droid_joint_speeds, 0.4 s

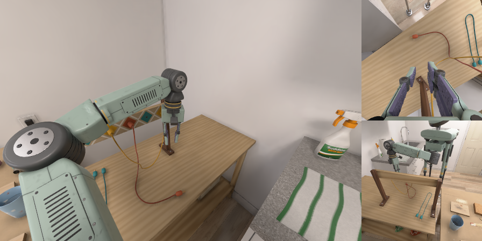R joints -28 111 76 97 68 105 124, 665 -186 1000, 0 7 -100, 30 95 7, 28. Torso joints 606. Base. Camera 238 -37 1359, 78 -35 -51, -41 -91 0

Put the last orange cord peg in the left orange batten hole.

[-0.06, -0.31, 0.17, 0.85, 0.43, -0.11, 1.01, 0.77, 0.000, 0.000, 0.000, 0.000]
